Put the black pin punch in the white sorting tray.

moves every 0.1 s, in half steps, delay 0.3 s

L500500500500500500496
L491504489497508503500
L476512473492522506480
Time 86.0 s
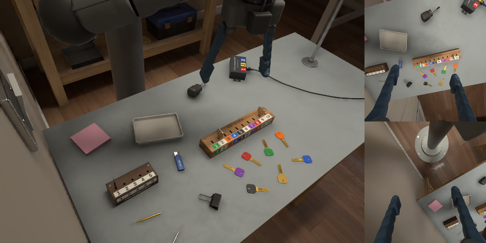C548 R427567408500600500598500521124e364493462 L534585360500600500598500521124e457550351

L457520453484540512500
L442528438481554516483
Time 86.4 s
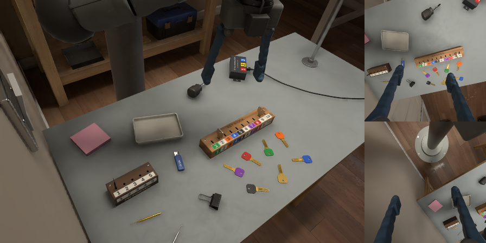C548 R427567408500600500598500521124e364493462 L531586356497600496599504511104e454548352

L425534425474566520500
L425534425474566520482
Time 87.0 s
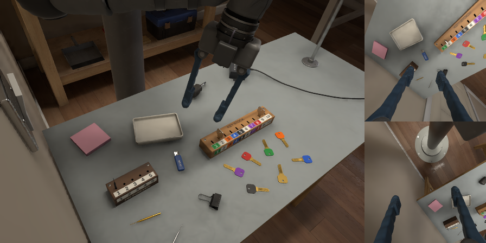C548 R427567408500600500598500521124e364493462 L513595338474595484587516454055e447539355

L423540433474566520500
L422542435474566520500
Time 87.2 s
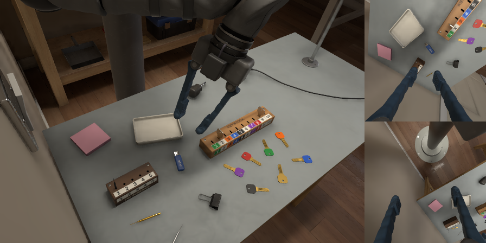C548 R427567408500600500598500521124e364493462 L507598332464592484575518436038e447536356

L423544439474566520500
L424544446476564520500
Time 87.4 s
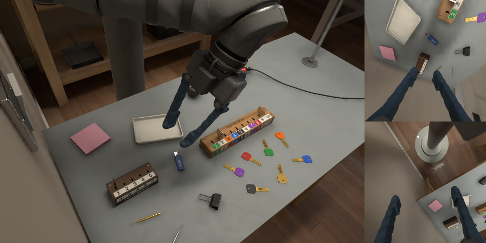C548 R427567408500600500598500521124e364493462 L500602326456588485560517422038e448534355

L430544454476558518500
L438544462479552515500
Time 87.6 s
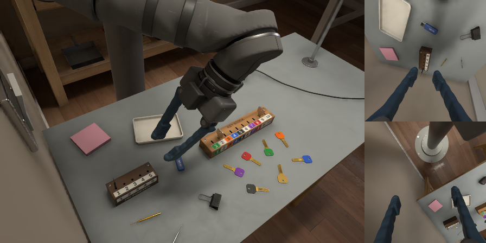C548 R427567408500600500598500521124e364493462 L494606321448585488542514410038e450533355

L447540473482544514500
L457536484485536510500
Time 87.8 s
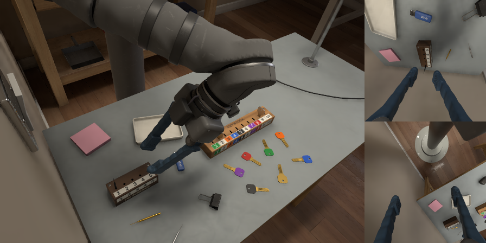C548 R427567408500600500598500521124e364493462 L487609317441581493524509403038e453532354

L469526492490526508500
L482516497
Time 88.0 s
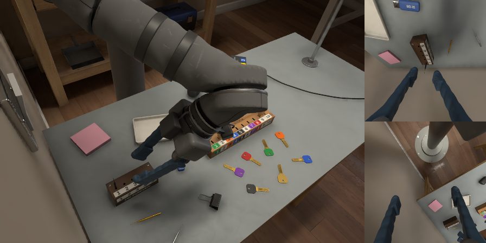C548 R427567408500600500598500521124e364493462 L482613314437578497510505401038e455533353

hold
L500502500498500499500
